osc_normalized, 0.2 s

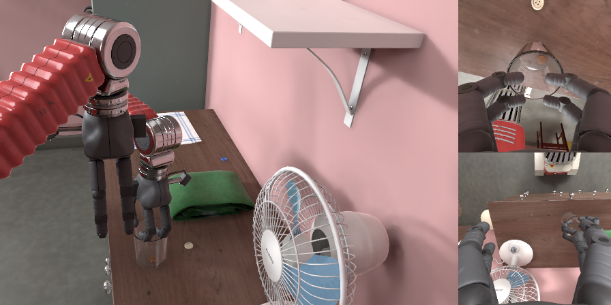R 472 -247 320, 0 0 -100, 0 100 0, 126, tips 18 -74 147, 18 74 147, -18 74 147, -18 -74 147. L 542 -82 92, -11 -3 -99, 26 -97 0, 25, tips 18 21 131, 18 -21 131, -18 -21 130, -18 21 130. Camera 462 -781 716, 30 81 -51, 95 -29 9

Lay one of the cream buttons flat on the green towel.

[0.000, 0.000, 0.000, 0.000, 0.000, 0.000, -1.00, 0.000, 0.000, 0.000, 0.000, 0.000, 0.000, 0.000, 0.000, 0.000, 0.000, 0.000, 0.000, 0.010, 0.004, 0.071, 0.000, 0.000, 0.000, 0.50, 0.000, 0.015, 0.001, 0.000, -0.010, 0.000, 0.000, -0.009, 0.000, 0.000, 0.009, 0.000]
